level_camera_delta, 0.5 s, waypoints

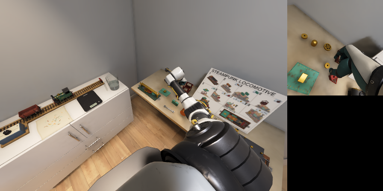R 299 598 647, -1 100 0, 72 1 70, 24, tips 15 19 124, 15 74 125, 6 43 74, -10 40 66, -21 39 60. Base. Head -34 48. Camera 676, 0 75 67, 100 0 0

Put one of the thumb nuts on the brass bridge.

R501561498501490499501t500500500i500501500m500500500r500500500l500500500 B500500500
